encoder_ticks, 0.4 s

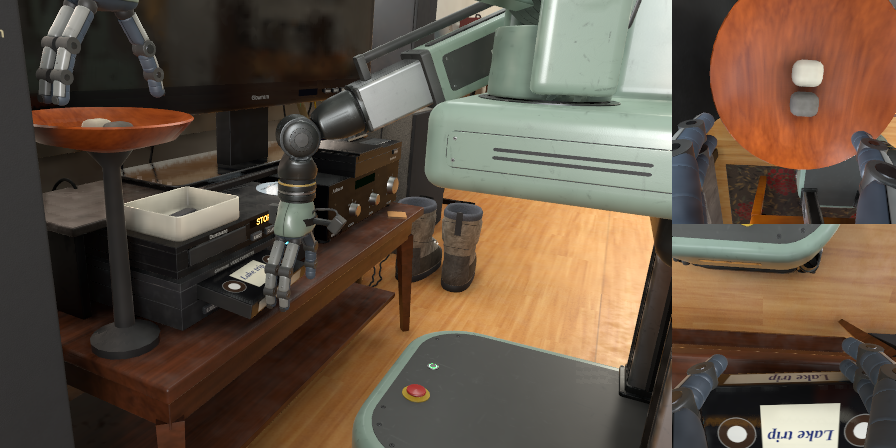R joints -40 66 86 0 -65 -56, 408 129 49, 0 0 -100, -11 99 0, 110, tips 0 -64 146, 12 63 147, -12 63 147. L joints 23 102 97 0 -102 67, 526 368 365, 0 0 -100, 0 -100 0, 126, tips 0 75 145, 12 -74 147, -12 -74 147. Torso joints 395. Camera -11 830 417, 42 -85 -30, -89 -46 4
1587,2794,86,2044,1306,1414,110,0,-64,146,12,63,147,-12,63,147,2310,3211,97,2050,891,2811,126,0,75,145,12,-74,147,-12,-74,147,395

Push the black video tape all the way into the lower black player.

1589,2822,111,2040,1281,1426,111,0,-65,146,12,63,147,-12,64,147,2310,3211,97,2050,891,2811,126,0,75,145,12,-74,147,-12,-74,147,395
